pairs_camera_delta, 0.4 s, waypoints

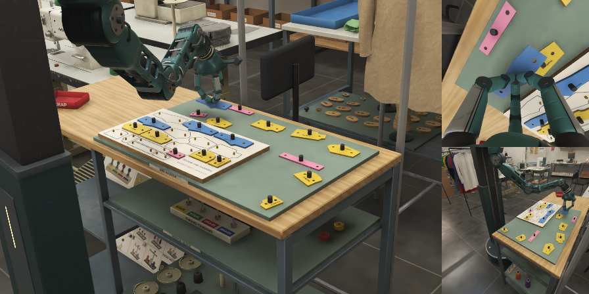R -24 -157 1880, 11 86 49, -56 46 -69, 6, tips 0 -10 152, 10 5 152, -11 7 152. Base. Camera 725, -5 -91 -42

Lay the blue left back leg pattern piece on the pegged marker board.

position x=-113 y=+14 z=-16 rotation rx=-1.0 ry=-0.2 rz=+0.4 grip=-6 thumb thumb_x=+0 thumb_y=+13 thumb_z=-7 index index_x=-17 index_y=-11 index_z=-12 middle middle_x=+18 middle_y=-11 middle_z=-12 | base forward=+0 left=+0 turn_left=+0.0
